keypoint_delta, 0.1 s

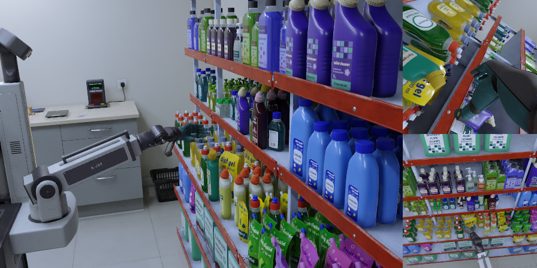R -4 522 1784, 98 18 -2, 2 1 100, 93, tips 15 -6 122, 21 103 119, 4 102 123, -12 102 119, -28 101 99. Base. Camera 832, -1 27 96, 100 4 0

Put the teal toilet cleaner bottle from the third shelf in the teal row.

R502545500500500505500500496t500499501i500497501m500500500r500501500l500499501 B500500500
